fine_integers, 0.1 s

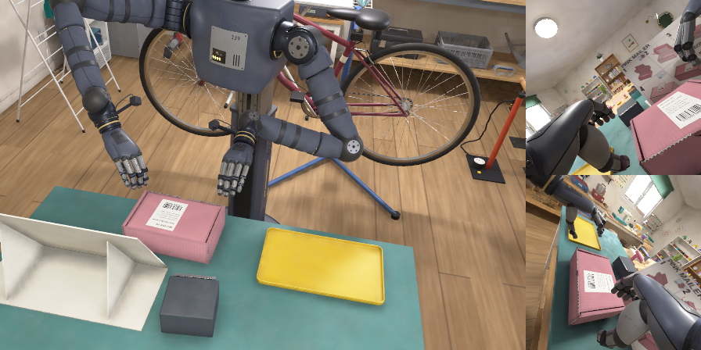R 546 -59 152, 6 13 -99, 39 91 14, 70, tips 15 4 124, 21 89 126, 4 90 125, -13 89 122, -28 90 109. L 471 184 147, 56 12 -82, -81 -17 -57, 71, tips 15 -4 125, 21 -89 125, 4 -90 125, -12 -90 121, -27 -89 109. Base. Camera 1345 619 969, -74 -28 -62, -41 91 7
54630,-5906,15226,6176,30404,2160,7027,1481,403,12422,2119,8903,12569,375,8956,12518,-1257,8939,12200,-2754,9019,10889,47120,18373,14686,-20368,16549,-5163,7059,1477,-398,12458,2068,-8928,12523,395,-8986,12495,-1232,-8967,12143,-2742,-8941,10911,0,0,0

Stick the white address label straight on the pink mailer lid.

54607,-5918,15217,6153,30405,2147,6988,1475,418,12496,2116,8924,12567,379,8966,12515,-1252,8960,12199,-2800,9191,10883,47157,18974,15159,-20483,16630,-5117,7092,1485,-406,12460,2145,-8986,12509,415,-9000,12489,-1228,-8994,12115,-2814,-9157,10834,7,2,2
